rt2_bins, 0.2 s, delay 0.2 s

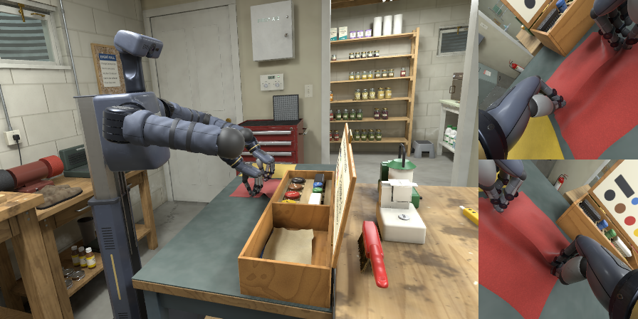R 463 30 -2, 2 -1 -100, 99 -11 3, 0, tips 15 34 124, 21 46 124, 5 49 125, -13 47 122, -27 49 109. L 525 202 -3, 1 0 -100, -83 56 0, 0, tips 15 -50 123, 23 -49 125, 8 -52 127, -13 -47 122, -27 -49 109. Base. Camera 431 -1129 432, -2 97 -25, 100 0 -7

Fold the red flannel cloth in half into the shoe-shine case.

0 129 127 133 128 128 128 255 128 128 128 128 128 128 128 128 128 128 128 128 128 128 128 128 128 133 128 128 128 255 128 128 128 128 128 128 128 128 128 128 128 128 128 128 128 128 128 128
